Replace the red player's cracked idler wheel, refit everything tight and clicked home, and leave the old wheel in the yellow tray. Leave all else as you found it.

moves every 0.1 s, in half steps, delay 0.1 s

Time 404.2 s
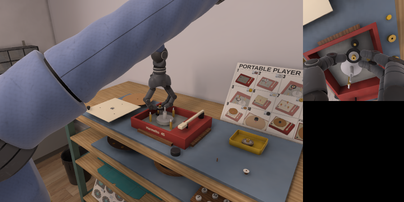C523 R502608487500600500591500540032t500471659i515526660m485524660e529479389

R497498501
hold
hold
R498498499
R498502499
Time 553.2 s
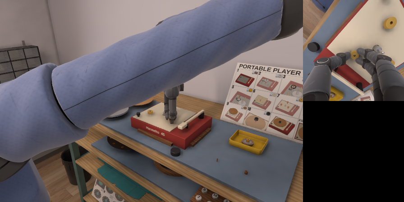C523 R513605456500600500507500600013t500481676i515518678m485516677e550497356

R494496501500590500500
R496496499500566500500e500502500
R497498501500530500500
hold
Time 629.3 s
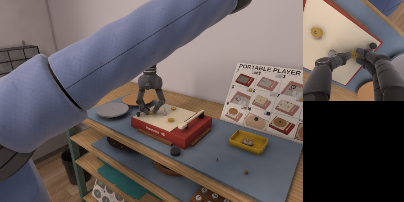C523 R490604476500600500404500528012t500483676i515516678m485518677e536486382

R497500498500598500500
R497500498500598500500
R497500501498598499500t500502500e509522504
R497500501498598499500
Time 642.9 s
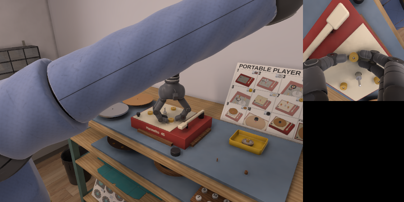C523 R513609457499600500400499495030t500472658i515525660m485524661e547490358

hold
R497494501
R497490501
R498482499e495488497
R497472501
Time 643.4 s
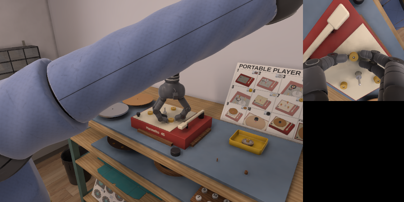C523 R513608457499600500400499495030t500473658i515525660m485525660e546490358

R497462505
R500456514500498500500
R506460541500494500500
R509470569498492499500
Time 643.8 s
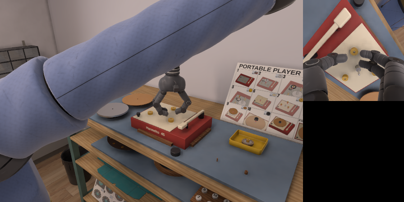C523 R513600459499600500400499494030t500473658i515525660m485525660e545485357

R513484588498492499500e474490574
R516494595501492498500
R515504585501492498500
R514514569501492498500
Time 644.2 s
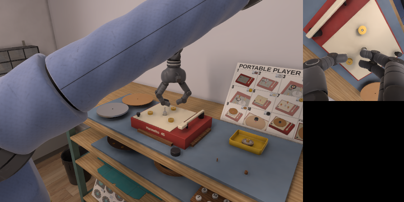C523 R517598478499600499401499487030t500473658i515525660m485525660e539483372

R507524543
R503526521503498499500
R498516506
hold
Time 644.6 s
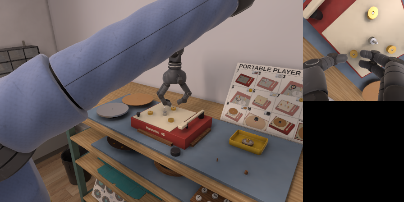C523 R519603486499600500401499484030t500473658i515525660m485525660e537486381

hold
R497498501
hold
hold
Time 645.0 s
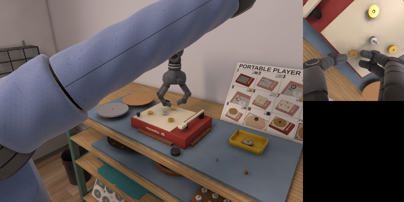C523 R518603487499600500401499484030t500473658i515525660m485525660e537487382

R498506499
R497516501
R497518501e500510510
R497514501
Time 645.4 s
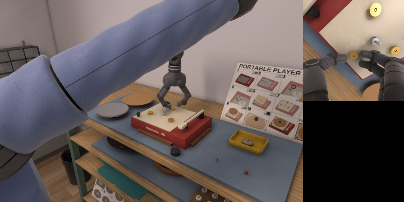C523 R519606487499600500401499484030t500473658i515525660m485525660e537488382

R497510501
R497510501
hold
hold
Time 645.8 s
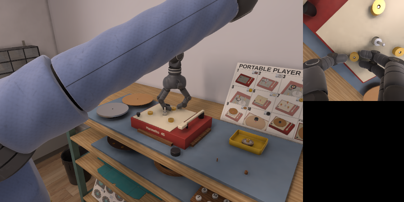C523 R519609487499600500401499484030t500473658i515525660m485525660e538489383

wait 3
Rt500505500i500495500m500495500
R498498499499500497500
Rt500505500i500495500m500495500
R496496499500502500500t500503500i500495500m500495500
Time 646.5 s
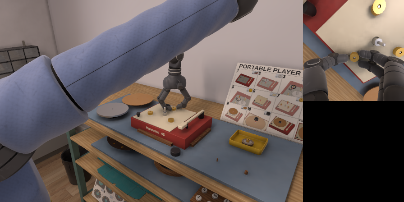C523 R519609487500600500401500484024t500476658i515522660m485522660e537489383

Rt500502500i500495500m500495500
R497498501500506500500t500503500i500495500m500495500
R497498501500514500500t500499500i500495500m500495500
R497498501500522500500t500499500i500499500m500499500
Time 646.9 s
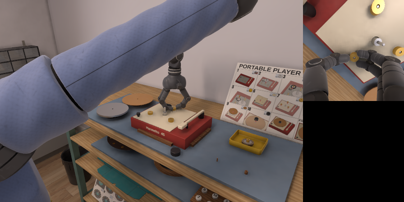C523 R519609487500600500401500487016t500479659i515517660m485517660e538490383

R498498499498532499500t500506497i500495497m500495497
R500498500498538499500t500513493i500490494m500491494
R499498502500542500500t500517490i500486492m500486492
R499498502500542500500e506512499
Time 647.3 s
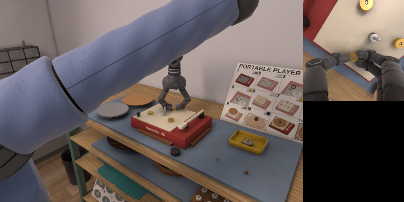C523 R518609486500600499400500508014t500480658i515516660m485516660e538492383

R499498502500542500500t500517491i500485492m500484492
R497498501498544499500t500516491e497496505
R497498501498544499500e489482505
R497498501500542500500i500484491m500484491
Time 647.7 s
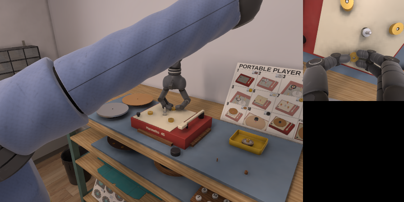C523 R518609486500600500408500539013t500481658i515516661m485517661e539492383

R499498502500542500500
R500498500500540500500
R499498502499524497500
hold
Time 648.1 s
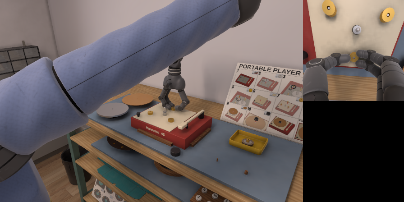C523 R518609486499600500424500565013t500481658i515516661m485516661e539493383

R499498502500502500500
hold
R499498502500504500500e497498505
R499498502498516499500
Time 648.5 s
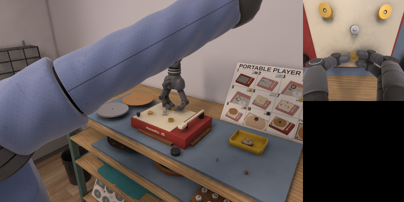C523 R518609486500600500427500568013t500481658i515516661m485516661e539493382

R499498502498528499500
R499498502500534500500
R499498502500536500500e499498502
R499498502500536500500e489480505
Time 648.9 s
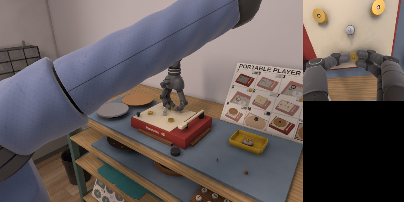C523 R518609486500600500439500579013t500481658i515516661m485516661e539493383

R499498502500538500500
R499498502500538500500
R499498502498534499500
R499498502498522499500
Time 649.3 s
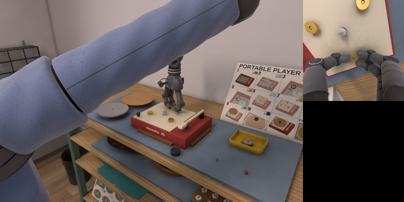C523 R518609486499600500462500593013t500481658i515516661m485516661e539492383

hold
hold
R498498499500500500500
hold
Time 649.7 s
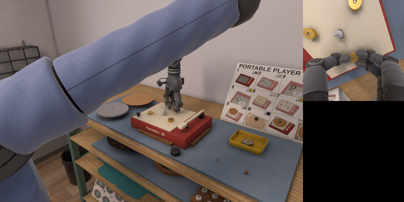C523 R518609486500600499471500596013t500481658i515515661m485517661e539492383

hold
hold
R497496501500500500500
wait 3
R497496501500500500500
hold
Rt500516491m500483490
hold
hold
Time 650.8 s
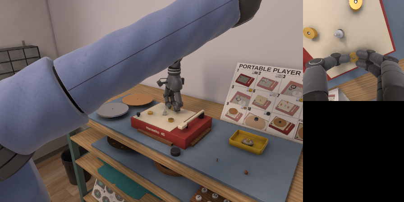C523 R518609486499600500470500595013t500481658i515515661m485517661e539492383

Rt500509496i500492495m500490495
Rt500501500i500499500m500499500
Rt500499500i500501500m500501500
Rt500497500i500503500m500503500
Rt500496500i500504500m500504500
Rt500493500i500510499m500508499
Rt500493500
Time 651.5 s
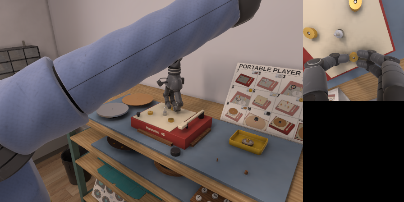C523 R518609486499600500470500595019t500477659i515518661m485520661e539492383

R497498498t500497500i500506499
Rm500502500
hold
R497496501t500501500
R499494502500502500500
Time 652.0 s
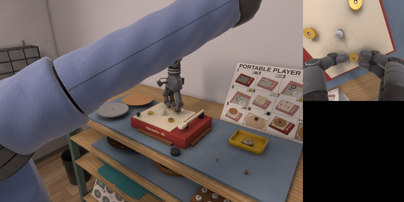C523 R518609486499600500470500595030t500473659i515525660m485525660e539492383

R500488500500504500500
R500480500
R496468499501498498500e491480499
R489458498501494498500e479456498
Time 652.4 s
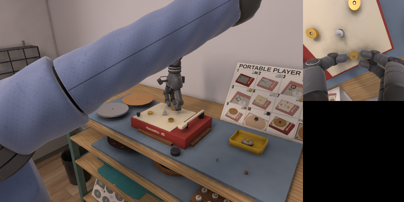C523 R518606486499600500472500596030t500473658i515525660m485525660e539492382

R472456491500484500500e475448498
R445462482500468500500e480456494
R423474475500452500500
R409486470500442500500
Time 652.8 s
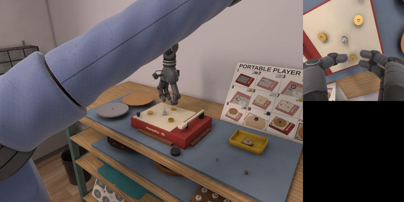C523 R511598484500600500455500589030t500473658i515525660m485525660e534481380

R412498470500442500500
R420512472499448502500e489490509
R437522479499460502500e498508513
R462528489500476500500e510528514
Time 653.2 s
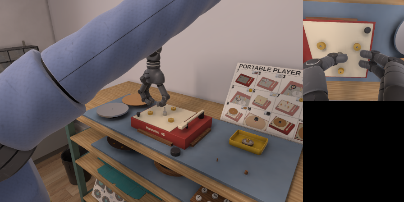C523 R493599477500600500423500564030t500473658i515525660m485525660e532476380

R484526494500490500500e513530509
R494512498
R496500499
hold
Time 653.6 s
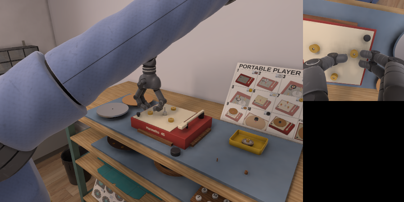C523 R490604476500600500419500558030t500473658i515525660m485525660e533480382

hold
R498510499
R498520499
R498522499
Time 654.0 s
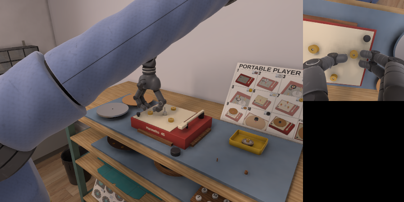C523 R490605476500600500419500559030t500473658i515525660m485525660e533481383

R497516498
R496508499500500500500
hold
R497496501
